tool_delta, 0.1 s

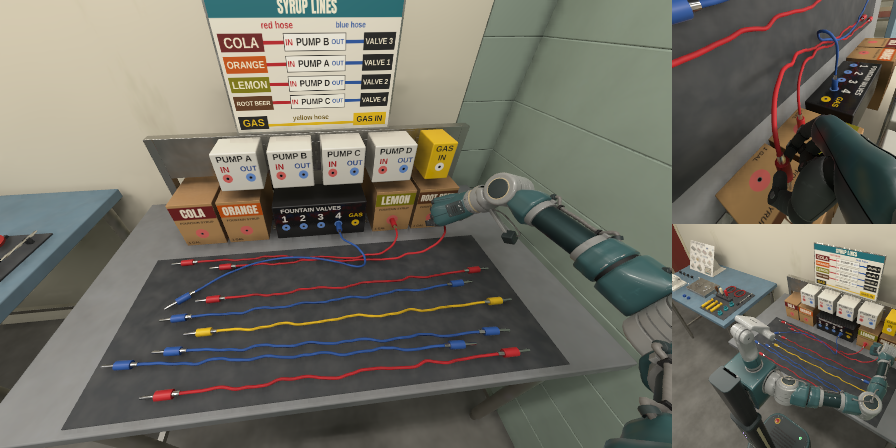R 312 468 565, 17 67 72, -93 35 -9, 5, tips 19 32 107, 18 60 109, 7 45 62, -10 43 55, -22 42 50. Base. Head -6 41. Camera 567, 0 66 75, 100 0 0

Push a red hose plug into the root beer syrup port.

R519503524495503495495t500523484i505477483m500500500r500500500l500500500 B500500500 E500500
